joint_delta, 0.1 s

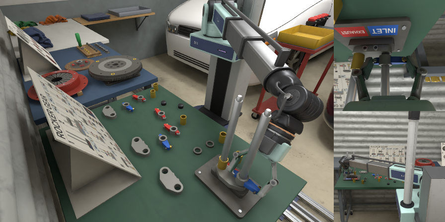R joints -52 85 194 194 -32 -65 62, 705 663 827, 60 -2 -80, 3 100 0, 78. Torso joints 586. Camera 1031 759 1264, -49 -63 -60, -78 62 -2

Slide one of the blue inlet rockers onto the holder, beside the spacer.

R500495501501499504502510
